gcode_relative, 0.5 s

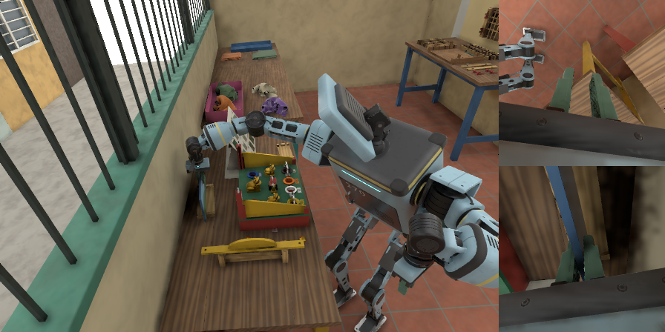R 525 -652 140, 0 0 -100, 88 -48 0, 8. L 401 331 301, -1 0 -100, 100 0 -1, 22. Base. Camera 965 500 1065, -44 -69 -58, -81 58 -8

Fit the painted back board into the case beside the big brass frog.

T1 G91 G1 X0.0 Y0.6 Z40.8 A0.0 B0.0 C0.0 S0.0
